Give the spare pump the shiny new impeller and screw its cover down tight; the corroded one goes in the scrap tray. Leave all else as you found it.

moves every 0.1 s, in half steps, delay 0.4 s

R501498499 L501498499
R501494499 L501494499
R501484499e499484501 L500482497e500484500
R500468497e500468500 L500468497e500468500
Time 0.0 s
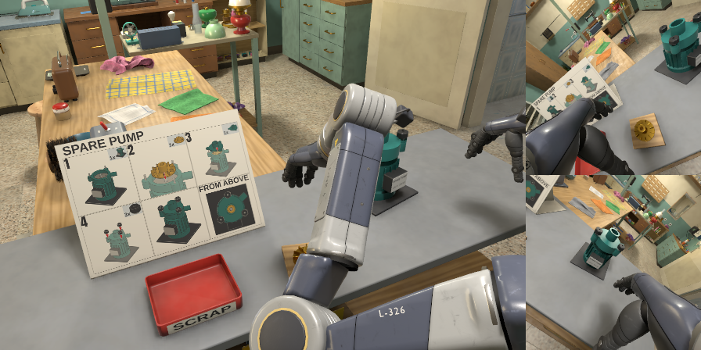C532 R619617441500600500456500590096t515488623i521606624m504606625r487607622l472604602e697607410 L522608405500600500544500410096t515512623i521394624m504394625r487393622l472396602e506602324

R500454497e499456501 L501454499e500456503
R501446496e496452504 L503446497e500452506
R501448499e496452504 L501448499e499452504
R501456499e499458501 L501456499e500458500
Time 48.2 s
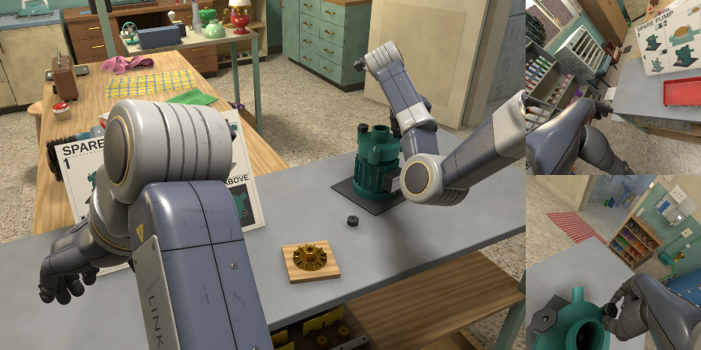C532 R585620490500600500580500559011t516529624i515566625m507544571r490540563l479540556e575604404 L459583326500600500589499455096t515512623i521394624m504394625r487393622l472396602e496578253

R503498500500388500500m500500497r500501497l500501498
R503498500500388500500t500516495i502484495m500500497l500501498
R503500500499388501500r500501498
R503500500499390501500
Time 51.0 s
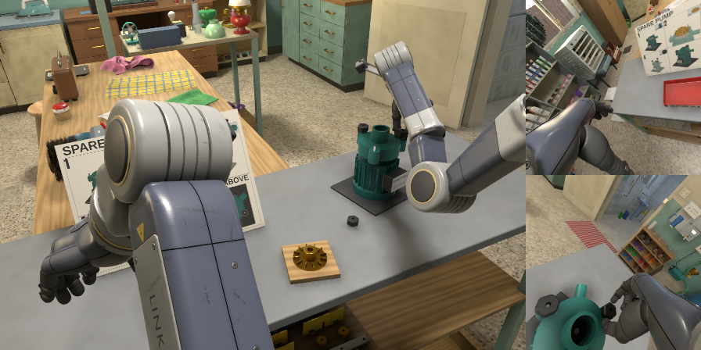C532 R586619490500600501588500548016t515524624i515570625m506543573r490541563l479539559e572600408 L459583326500600500589500455096t515512623i521394624m504394625r487393622l472396602e496578253

Rt505516496i502489495m500500497r500500497
Rt504511497i501492497l501500497
R503498500500476500500t503505499i500496499m500500497r500500497l501501497
R503498500500434500500m500500497r500500497
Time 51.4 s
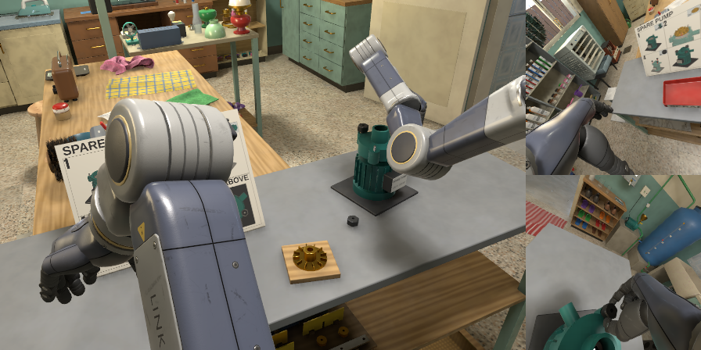C532 R586620490501600501600499501012t513527624i516565626m506544574r490541566l479539560e568593415 L459583326500600500589500455096t515512623i521394624m504394625r487393622l472396602e496578253

R501500499500404500500t502506499i500495499m500500497l500500498
R500500500500390500500t502508498i501493498m500500497r500500497l500500498
R500500500500388500500t501510497i501491497m500500497l500500498
R500500500501390499500t501511497i502489497m500500497r500500497l500501498
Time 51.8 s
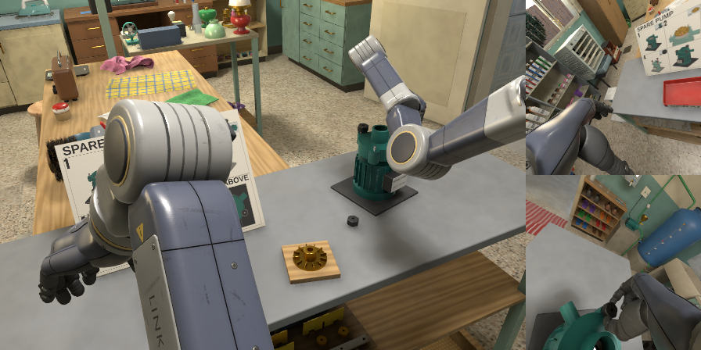C532 R586620490500600500599500514011t515528624i515565625m507544571r490541563l479540556e570597411 L459583326500600500589499455096t515512623i521394624m504394625r487393622l472396602e496578253

R501498501501390499500t501513496i502487496m500500497r500501497l500501498
R501498501500388500500t501514496i502486496m500500497l500501498
R501498499500388500500l500501498
R501498499501390501500t501516496i502485496m500501498r499501499
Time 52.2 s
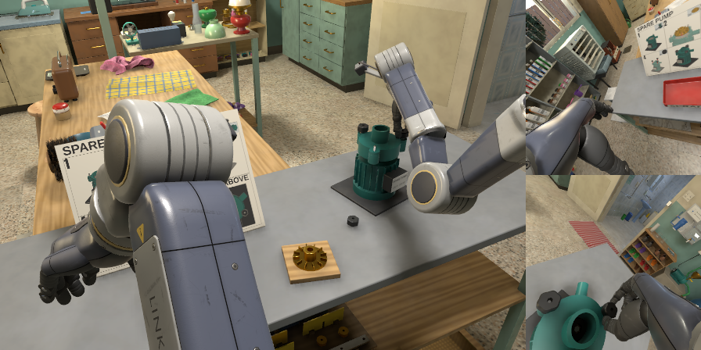C532 R586620489500600500558500582010t516529624i515566625m507544567r490540559l479540554e580609400 L459583326500600500589500455096t515512623i521394624m504394625r487393622l472396602e496578253

R500498500500390500500
R500498500500388500500
R501500499500388500500
R501500499499388501500
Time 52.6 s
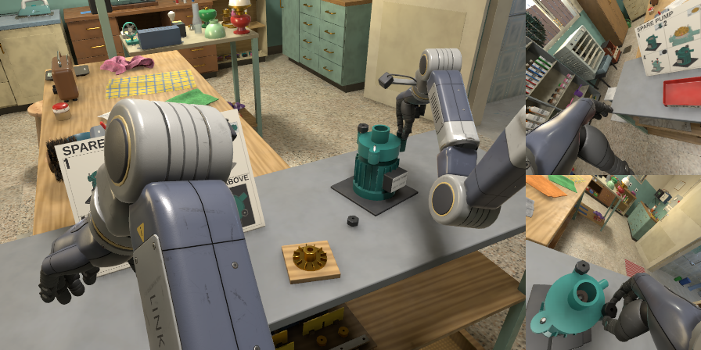C532 R586620490501600500479500598010t516529624i515565625m507544564r490541557l478542551e588610403 L459583326500600500589500455096t515512623i521394624m504394625r487393622l472396602e496578253

R501500499499388501500
R501500499500388500500
R501498499500414500500t500508498i501493498
Rt499500500i500499500
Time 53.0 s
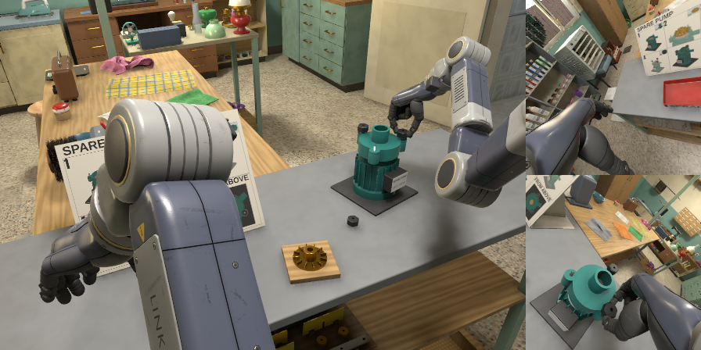C532 R586620490501600501414501550011t516529624i515565625m507545563r490542556l478542551e594603418 L459583326500600500589500455096t515512623i521394624m504394625r487393622l472396602e496578253

R500498497500518500500t499498500i500501500
R501498496500568500500t499497500i500502500
R501496496500598500500t499497500i500503500
R501494496499610501500t500498500
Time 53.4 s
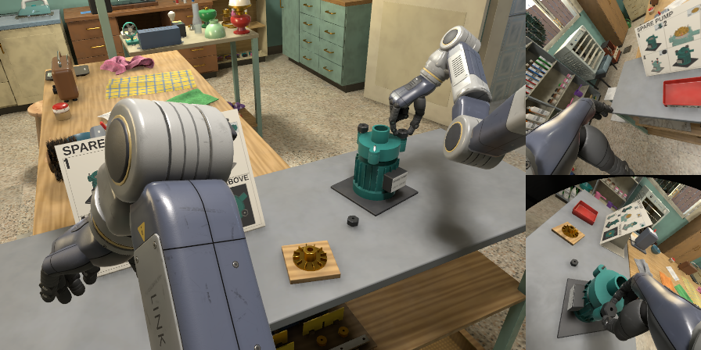C532 R586620490500600501401500484011t517529624i515566625m507545563r490542556l478542551e600594429 L459583326500600500589500455096t515512623i521394624m504394625r487393622l472396602e496578253

R500494497499610501500
R500496497500610500500t500498500m500499503r500499502l500499501e465536430
R501496499500610500500m500499507l500499503
R500496497500608500500m500499508r500499506l500499503
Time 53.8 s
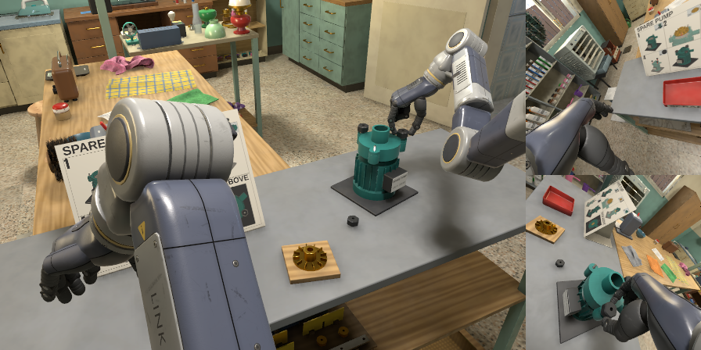C532 R586619490500600500407500536016t516526624i515569625m507545563r490542556l478542551e594604417 L459583326500600500589500455096t515512623i521394624m504394625r487393622l472396602e496578253

R499498499500608500500t499500500m500499507r500499504l501498506
R500500500500610500500m499500505
R500502500500610500500m499500502r500500502l500500503
R499504499499608499500m500501502r500500502l500500502
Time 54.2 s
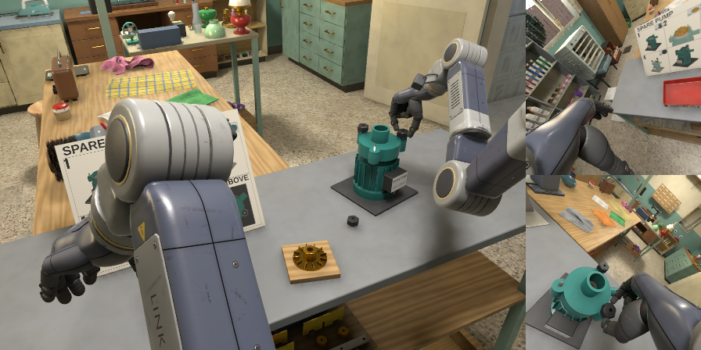C532 R586618490500600500464500593017t516524624i515569625m507544567r490541558l478541553e588610403 L459583326500600500589499455096t515512623i521394624m504394625r487393622l472396602e496578253

R499504499499610499500r500500502
R500504500499610499500r500500502
R500504500499610499500t500505500i500495500r500500502l501500501
R500502500499610499500r500500502
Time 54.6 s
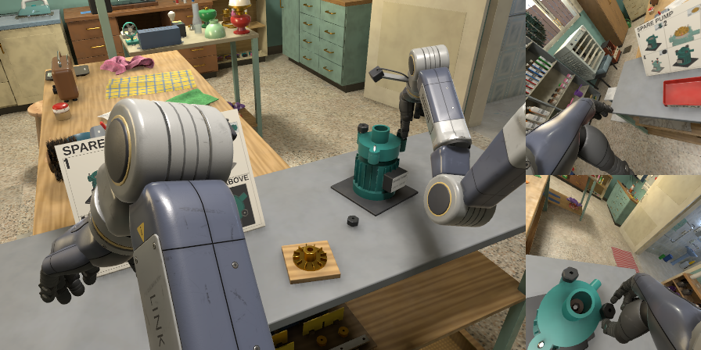C532 R586619490499600500544500590017t515524624i515570625m506543573r490540563l478539558e580608401 L459583326500600500589500455096t515512623i521394624m504394625r487393622l472396602e496578253

R501500499499586499500t500505500i500495500
R501498499499544499500t502502499
R501500499500488500500t504509498i501491498m500500498r500500498l500500498
R500500500500434500500t505515495i502486495m500500497r500500497
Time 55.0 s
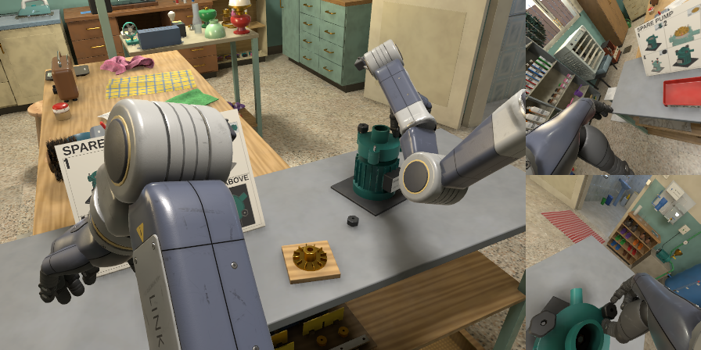C532 R585620490500600501596500529014t515526624i515568626m507544574r490540565l479539559e570596411 L459583326500600500589500455096t515512623i521394624m504394625r487393622l472396602e496578253

R501500499500400500500t503514496l501500497
R500500500500390500500t502515495i502486495m500500497r500500497
R500498500500388500500t502515495i503485495m500500497r500500497l501501497
R500498500500388497500m500500497
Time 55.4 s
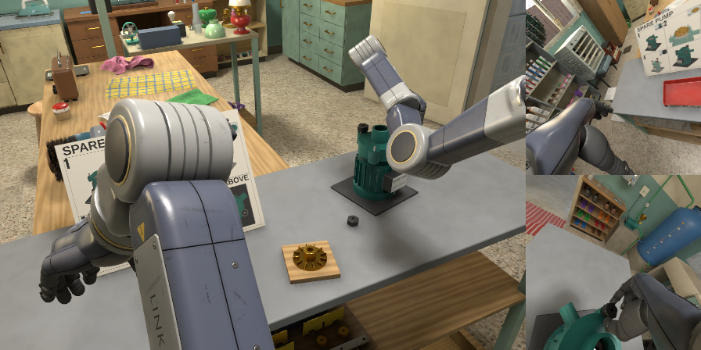C532 R586620490500600501599500513011t514528624i515565626m507544573r490540565l479539559e570597411 L459583326500600500589500455096t515512623i521394624m504394625r487393622l472396602e496578253

R500498500501390499500t502515496m500500497r500500497l500500498
R500498500500390500500m500500497r500501497l500500498
R501498499500388500500
R501498499500388500500m500500497r500501498l500501498
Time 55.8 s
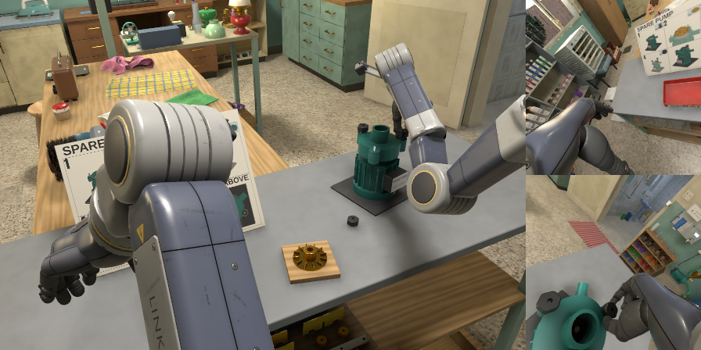C532 R586620490500600500558500582010t515529624i515565625m507544569r490540561l479540555e580609400 L459583326500600500589500455096t515512623i521394624m504394625r487393622l472396602e496578253

R500498500500390500500
R499498499501388501500
R500498497501388501500m500501498r500501499l500501499
R501498499500388500500
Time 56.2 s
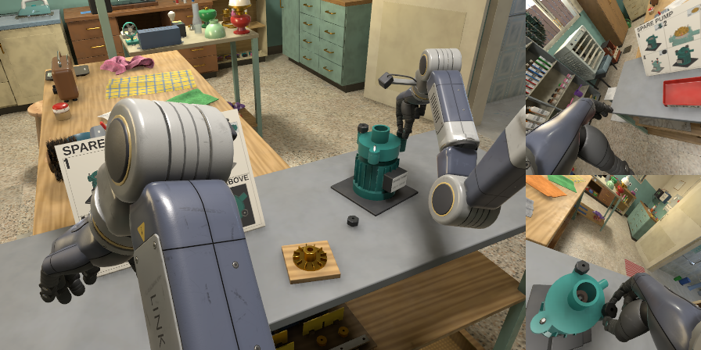C532 R586620490501600500479501598010t515529624i516565625m507544566r490541558l479540553e588610403 L459583326500600500589500455096t515512623i521394624m504394625r487393622l472396602e496578253

R501498499500388500500
R501498499500390500500r499501499
R503498497500416500500t501508498i501493498r500501500
Rt499500500i500499500r500499500
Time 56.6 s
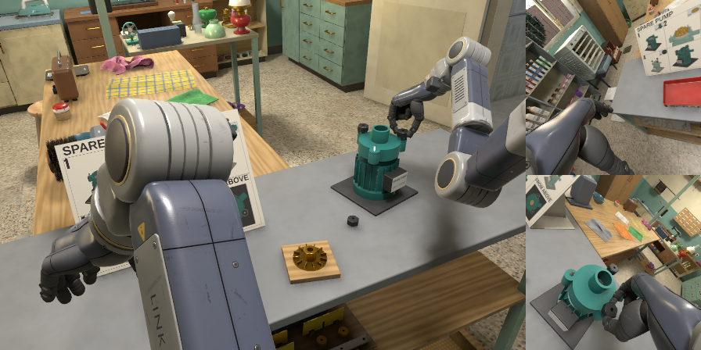C532 R586620490501600500413501550011t515529624i516565625m507545563r490541557l478541552e594603418 L459583326500600500589500455096t515512623i521394624m504394625r487393622l472396602e496578253

R501498496500518500500t500498500i500501500r500499500
R500496497500570500500t499497500i500502500
R500494497501600501500t500498500
R501494499501608501500
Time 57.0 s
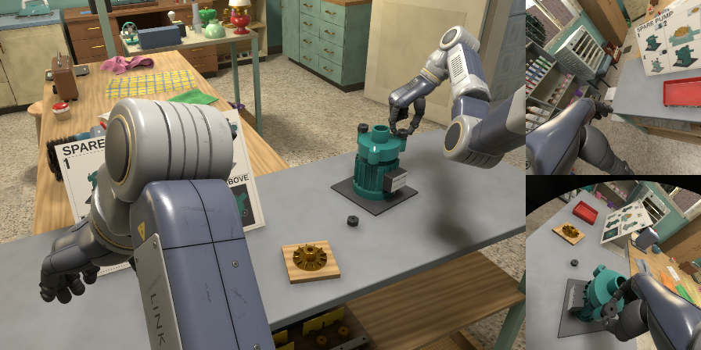C532 R585620490501600500401501484011t516529624i516566625m507545563r490542556l478542551e600594429 L459583326500600500589500455096t515512623i521394624m504394625r487393622l472396602e496578253

R501496499500610500500
R500496497500610500500e463536429
R500496497501608501500t500499500m500499504r500500502l501498502
R500496497501608501500t500498500i500501500m500498507r500499506l501498503
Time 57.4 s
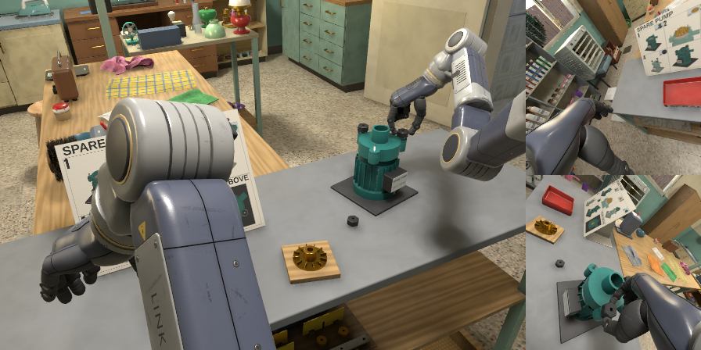C532 R586619490501600500407500537015t515526624i516568625m507545563r490541557l478542551e594604417 L459583326500600500589500455096t515512623i521394624m504394625r487393622l472396602e496578253

R501498499500610500500i499501500m500498507l500499503
R501500499500610500500m499500506l500499502
R500500500500610500500m499500504r500501503l500500502
R499502501500610500500i500501500r500500502
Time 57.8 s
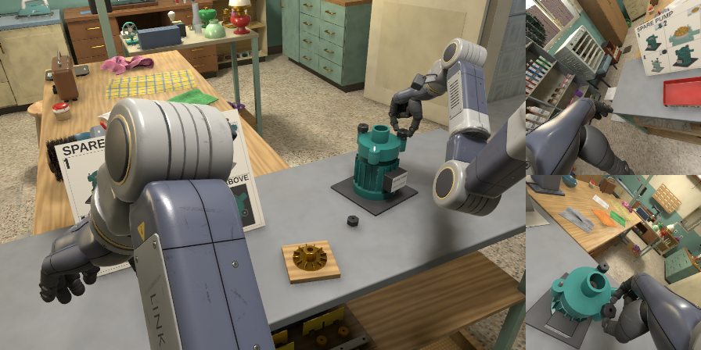C532 R586619490500600500454500589015t515526624i516568625m507545563r490541557l478541552e589609406 L459583326500600500589499455096t515512623i521394624m504394625r487393622l472396602e496578253

R500504500499610499500m500500502r500500502l500500502
R499504499499610499500m500501502r500500502
R500502500499610499500t500508500i500492500r500500502l501499503
R500502500499610499500t500502500i500498500
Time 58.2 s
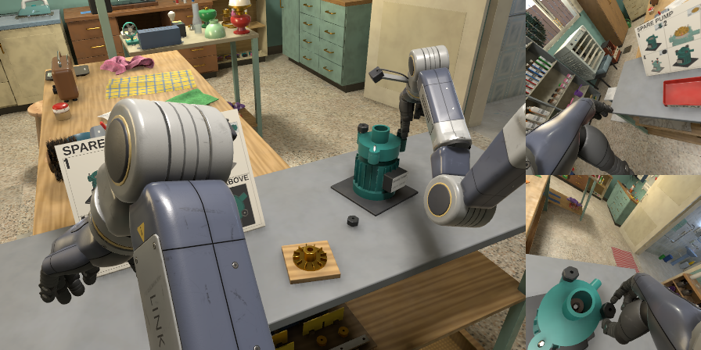C532 R586619490499600500544500590017t515524624i515569625m506543572r490541563l478539556e580608401 L459583326500600500589500455096t515512623i521394624m504394625r487393622l472396602e496578253

R501500499499584499500t501507499i501493499m500500499r500500499l501500501
R501500499500540500500t502511497i501489497m500500497r500500497l500501498
Rt504515496i502486496l501500497
Rm500500497r500500497l501500497
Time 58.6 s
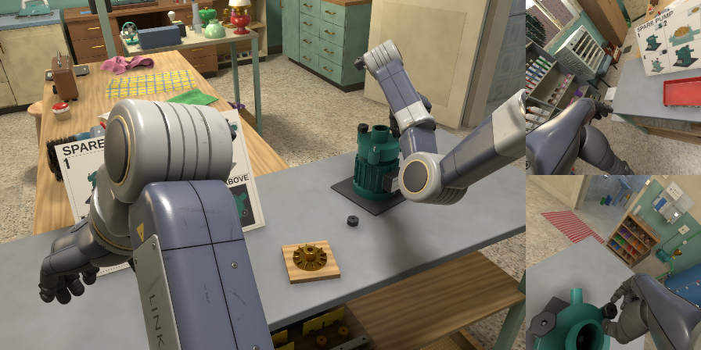C532 R586620490500600501592500538016t515525624i515569625m506544574r490541565l478539558e572600408 L459583326500600500589500455096t515512623i521394624m504394625r487393622l472396602e496578253

Rt503514497m500500497r500500497l501501498
R501500501500476500500t502506499i500495499m500500497l500500498
R501500501500434500500t502508498i500493498m500500497r500500497l500500498
R501500499500402500500t503510498i501491498m500500497l500500498
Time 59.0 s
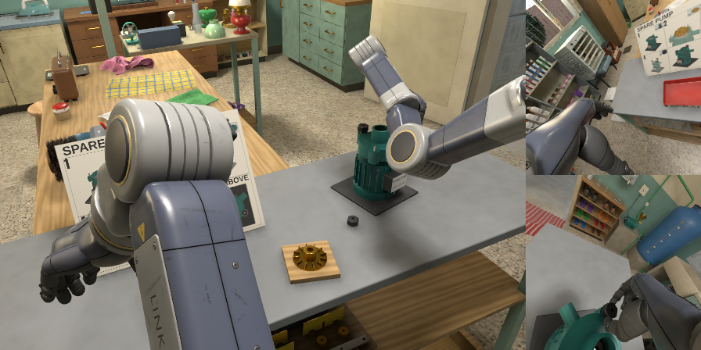C532 R586620490500600501600500501010t513529624i516565625m506544571r490540563l479539557e568593415 L459583326500600500589500455096t515512623i521394624m504394625r487393622l472396602e496578253

R501500499499390499500t503512497i502489497m500500497r500501497l500501498
R501500499500390500500t502514496i502487496m500500497l500501498
R500500500500390500500t501515496i502485496m500500497r500501498
R500500500501388499500t501516495m500501498r499501498l500501499
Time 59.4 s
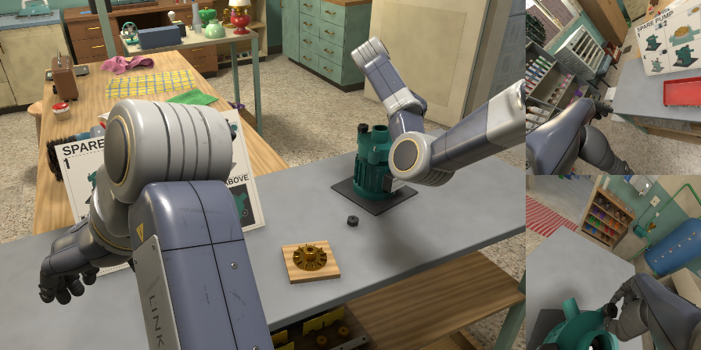C532 R585620490500600500595500532011t513529624i515565625m506544568r490540560l479539554e572601407 L459583326500600500589499455096t515512623i521394624m504394625r487393622l472396602e496578253

R501500499501388499500i503485495l500501499
R501500499500390500500m500501499r499501499
R500500500500390500500
R500500500500388500500
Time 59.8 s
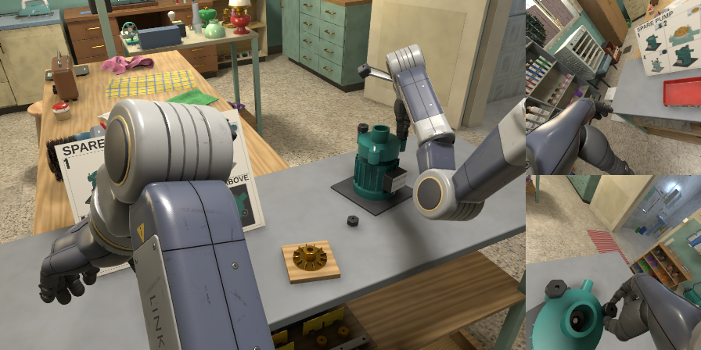C532 R586620490500600499540500592010t514529624i515565625m506544564r490541557l479540552e582610399 L459583326500600500589500455096t515512623i521394624m504394625r487393622l472396602e496578253

R500500500500388500500
R501500499499388501500
R501500499499388501500
R501500499500388500500
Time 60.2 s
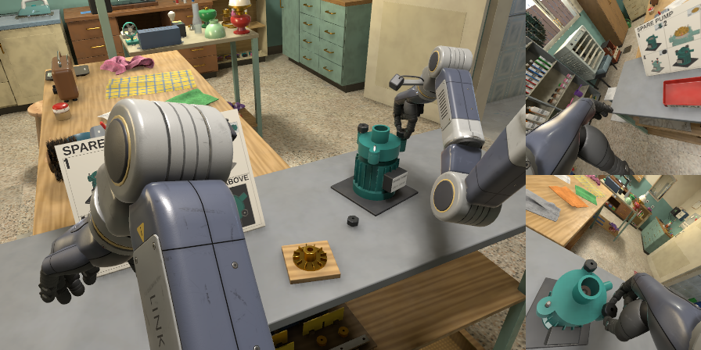C532 R586620490501600500460501592010t514529624i516565625m506545563r490542556l478541551e589609406 L459583326500600500589500455096t515512623i521394624m504394625r487393622l472396602e496578253

R501500499501390501500
R501500499501416501500t501508498i501493498
R503500497500462500500t499500500i500499500
R501498499500518500500t500498500i500501500
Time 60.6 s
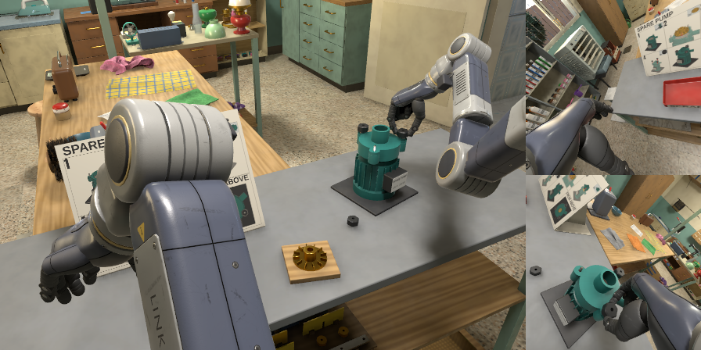C532 R585620490501600500405501531011t514529624i516564625m506545563r490542556l478541551e596600422 L459583326500600500589500455096t515512623i521394624m504394625r487393622l472396602e496578253

R501498499500570500500t499497500i500502500
R500496497500600500500t500498500
R500494497501608501500
R501494499501610501500
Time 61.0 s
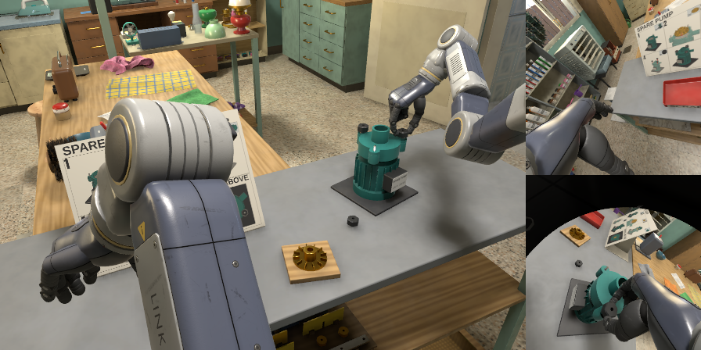C532 R586620490500600500401500485012t514528624i516566625m506545563r490542556l478541551e599595428 L459583326500600500589499455096t515512623i521394624m504394625r487393622l472396602e496578253

R501494499500610500500i500499500
R500494497500610500500t501499500i499500500m500499504r500500503l500500502
R500496497501608501500t501498500i499501500m500498507r500499504l500499503
R501498499501608501500r500499503e467510457
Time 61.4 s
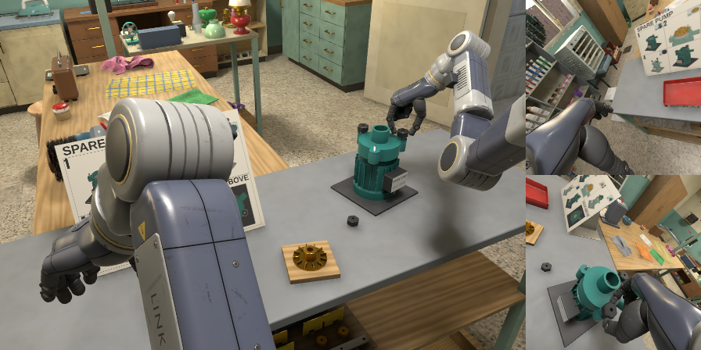C532 R586619490500600500416500555015t514526624i516568625m506545563r490542556l478541551e592606413 L459583326500600500589500455096t515512623i521394624m504394625r487393622l472396602e496578253

R501500499500610500500m500500505r500500502
R500502500499610499500i500501500m500501503r500500502l500500502
R500502500499610499500m500501503
R500504500500610500500r500500502
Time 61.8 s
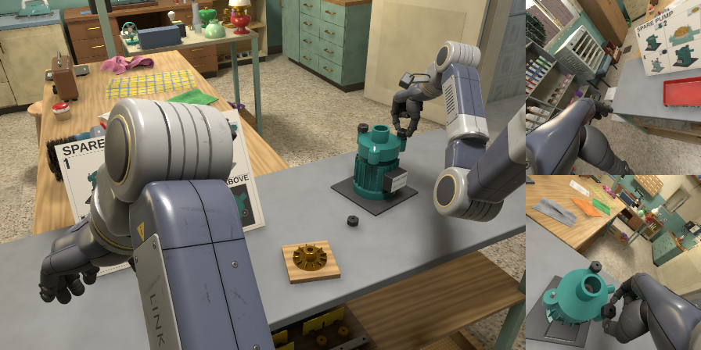C532 R586618490500600500483500599016t514525624i515568625m506543567r490541559l478541553e587611401 L459583326500600500589500455096t515512623i521394624m504394625r487393622l472396602e496578253

R499504499500610500500m500500502r500500502l500500502
R500502500499610499500t500508500i500493500m500500503r500499504l501499504
R500502500499610499500t501501500i500499500m500500502
R501500499499586499500t501507499i501494499m499500500r500499501l501499501
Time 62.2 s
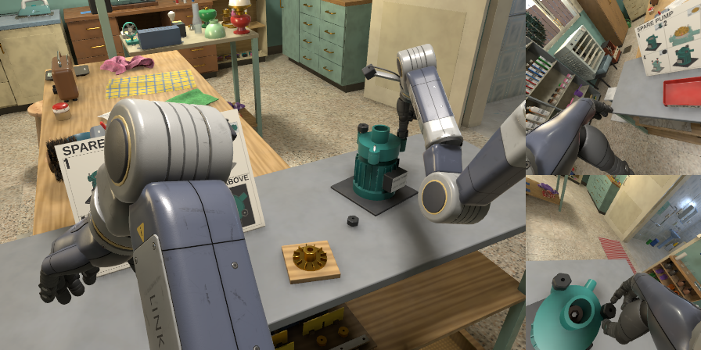C532 R586619490499600500561500579018t515524624i515570625m506544571r490541561l478540555e577606402 L459583326500600500589500455096t515512623i521394624m504394625r487393622l472396602e496578253

R501498499499544499500t502511497i502490497m500500497r500500497l501500498
R500500500499488501500t503515496i502486496
R501500501499432501500m500500497r500500497l501501497
R500500500500400500500t503516496i501486496m500500497r500500497
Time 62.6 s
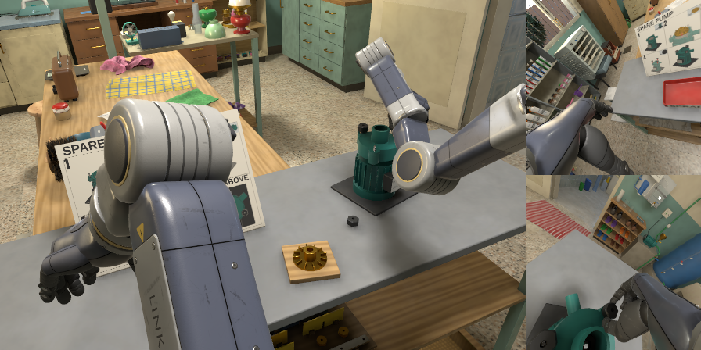C532 R586620490500600501599500511012t513528624i515567625m507544574r490540565l478539559e568594414 L459583326500600500589500455096t515512623i521394624m504394625r487393622l472396602e496578253

R500500500501390499500m500500497l501500498
R500500500500388500500i502486496m500500497r500500497l500500498
R500500500500388500500m500500497l500500498
R501500501500390500500
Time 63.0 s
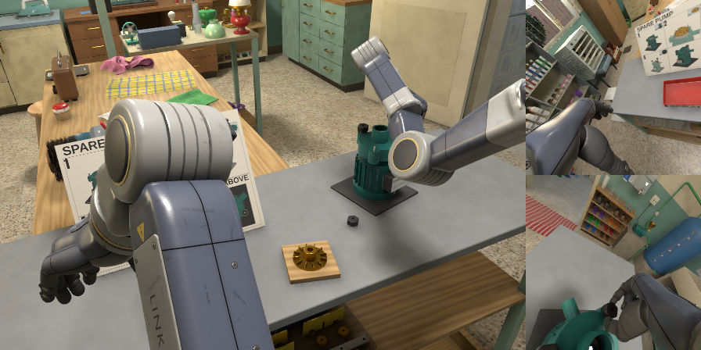C532 R586620490500600500597500522010t513529624i516564624m506544571r490540562l479540557e570597411 L459583326500600500589500455096t515512623i521394624m504394625r487393622l472396602e496578253

R501500499501390499500t502515496m500500497r500501498l500501498
R501500499501388499500
R500500500500388500500
R500500500499388501500t501515496m500501498r500501499l500501499
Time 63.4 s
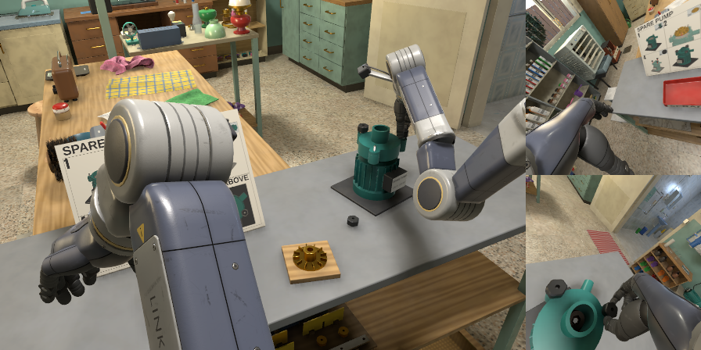C532 R586620490500600500549500587010t514529624i515565625m506544567r490540559l479540554e580609400 L459583326500600500589500455096t515512623i521394624m504394625r487393622l472396602e496578253

R500500500500388500500
R501500499500388500500
R501500499500390500500r500501499l500500499
R501500499500390500500
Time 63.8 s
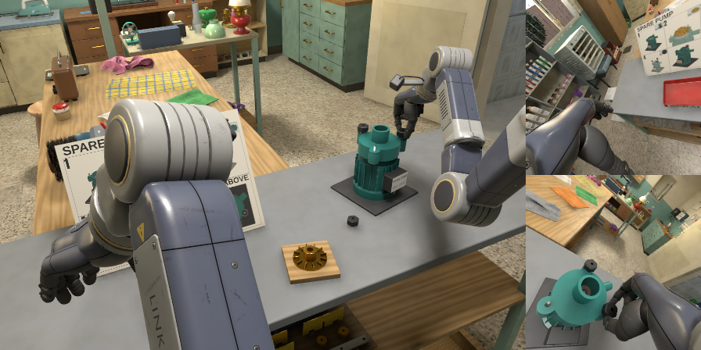C532 R586620490501600500459501591010t514529624i515565625m507544564r490541557l478541552e589609406 L459583326500600500589500455096t515512623i521394624m504394625r487393622l472396602e496578253

R501500499500390500500
R501500499499416501500t500508498i501493498
R503500497499462501500t500499500i500499500r500499501l500500501
R501500499500516500500t500498500i500501500
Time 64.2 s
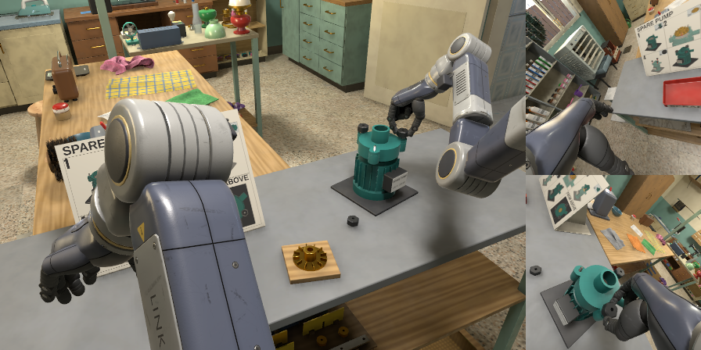C532 R585620490501600500405501531010t514529624i515564625m507545563r490542556l478542551e596600422 L459583326500600500589500455096t515512623i521394624m504394625r487393622l472396602e496578253

R501498499503568500500t500497500i500502500
R500496497501600501500i500502500
R501494496501610501500
R501494499500610500500t500499500
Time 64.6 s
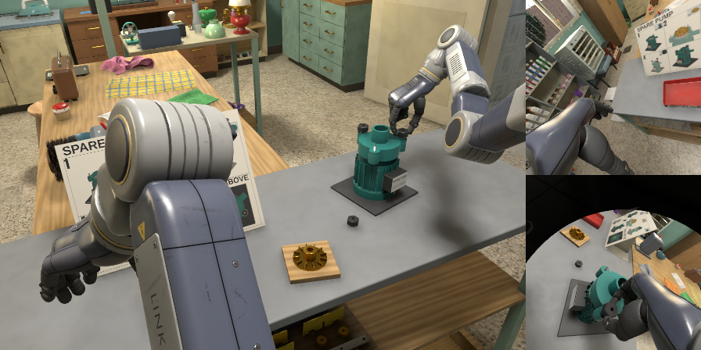C532 R585620490500600500401500485012t514528624i515566625m507545563r490542556l478542551e599595428 L459583326500600500589499455096t515512623i521394624m504394625r487393622l472396602e496578253

R501494499500610500500t500498500i500499500m500500501
R500494497500610500500i500501500m500499505r500500502l500500501
R500496497501610501500t501499500m500500506r500499506l501497503
R501498499501610501500t501499500m500500506e465508458
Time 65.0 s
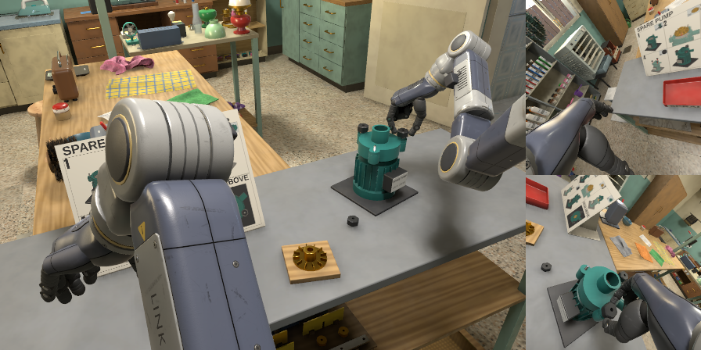C532 R586619490500600500416500555015t514526624i515568625m507545563r490541557l478542552e592606413 L459583326500600500589500455096t515512623i521394624m504394625r487393622l472396602e496578253

R500500500500608500500m500500502l501499502
R500502500500608500500m500500502r500500502l501500502
R500502500499610499500m500500502r500500502
R500504500499610499500i500501500l500500502
